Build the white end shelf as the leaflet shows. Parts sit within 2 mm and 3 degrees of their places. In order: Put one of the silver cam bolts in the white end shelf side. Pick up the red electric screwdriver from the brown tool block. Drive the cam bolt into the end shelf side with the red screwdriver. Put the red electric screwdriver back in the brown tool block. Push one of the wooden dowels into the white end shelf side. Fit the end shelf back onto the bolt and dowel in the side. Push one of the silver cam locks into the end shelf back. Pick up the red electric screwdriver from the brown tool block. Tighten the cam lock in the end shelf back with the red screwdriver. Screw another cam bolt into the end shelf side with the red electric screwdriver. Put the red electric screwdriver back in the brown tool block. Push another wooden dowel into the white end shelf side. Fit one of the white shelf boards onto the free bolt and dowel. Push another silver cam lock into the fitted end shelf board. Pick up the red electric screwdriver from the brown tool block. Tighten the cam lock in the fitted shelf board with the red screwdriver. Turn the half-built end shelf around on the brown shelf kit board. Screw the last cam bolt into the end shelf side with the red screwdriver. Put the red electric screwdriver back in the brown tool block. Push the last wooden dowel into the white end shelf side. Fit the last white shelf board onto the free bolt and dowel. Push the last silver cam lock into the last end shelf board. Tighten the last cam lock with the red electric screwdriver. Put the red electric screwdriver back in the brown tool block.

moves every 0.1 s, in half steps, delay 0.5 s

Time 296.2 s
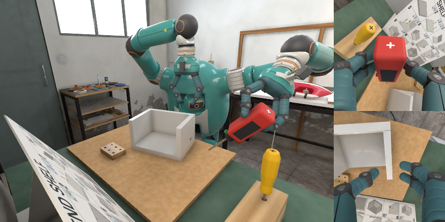C519 R516538402501600500590499457036t500473645i512526646m488526647e465491456 L551536342441564451420446524035t500526645i512473646m488473646e637512419

L483508449461524480500
L490520468471518486500
L495518486481510491500
L500508496
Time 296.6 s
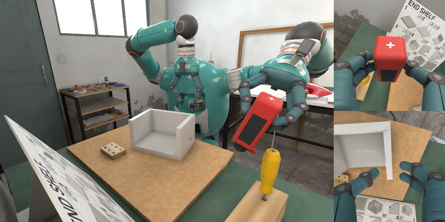C519 R516539402501600500590499457036t500473645i512526646m488526647e465491456 L544527321440556443422476558035t500526645i512473646m488473646e624514410

hold
L502500502500500500500
hold
L500498500
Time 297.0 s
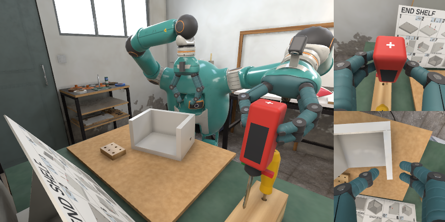C519 R516539402501600500590499457036t500473645i512526646m488526647e465491456 L541530314438551440429497571035t500526645i512473646m488473646e619518407

hold
hold
hold
hold
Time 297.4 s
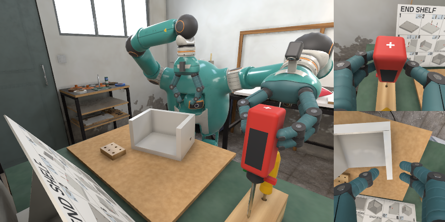C519 R516538402501600500590499457036t500473645i512526646m488526647e465491456 L541531313438551440430500571035t500526645i512473646m488473646e620518407

hold
L500496502
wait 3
L500512500500498498500
L500526500500496498500
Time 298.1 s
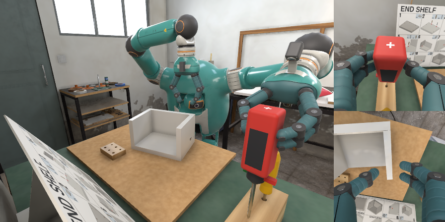C519 R516539402501600500590499457036t500473645i512526646m488526647e465491456 L541531313438551440430500571035t500526645i512473646m488473646e619518407

L500532502500496498500e508504502
L502530502e508504502
L500536502e508508502
L500548500e508514502
L500550500
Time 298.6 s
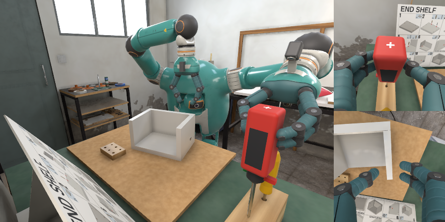C519 R516538402501600500590499457036t500473645i512526646m488526647e465491456 L541532313439551439429500571035t500526645i512473646m488473646e620519407

L500546500
L500536500
L500526500
L500514502
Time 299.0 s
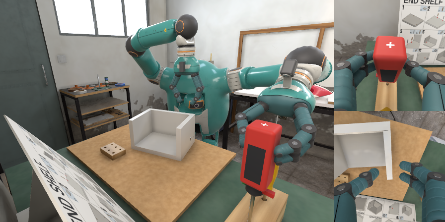C519 R516539402501600500590499457036t500473645i512526646m488526647e465491456 L541540314441552438428501570035t500526645i512474646m488473646e621521408

L500504502
hold
hold
L500500500t500484495i500514496m500514496
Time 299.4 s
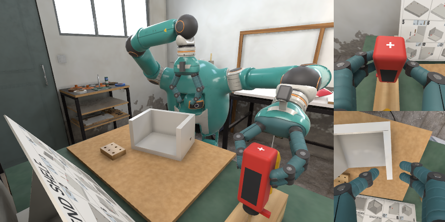C519 R516538402501600500590499457036t500473645i512526646m488526647e465491456 L541550313440551438428501570035t500526645i512473646m488473646e622524408

Lt500499500i500501500m500501500
Lt500501500i500499500m500499500
Lt500502500i500497500m500497500
L500500500t500503500i500496500m500496500
Lt500508500i500492500m500492500
Lt500510500i500491500m500491500
hold
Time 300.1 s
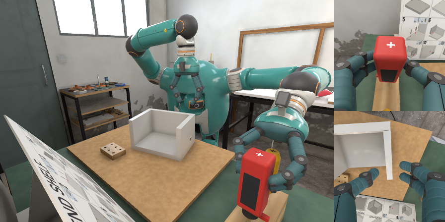C519 R516538402501600500590499457036t500473645i512526646m488526647e465491456 L541551314440551438428501570040t500529645i512472646m488472646e622524408

hold
Lt500502500
hold
hold
L500476500
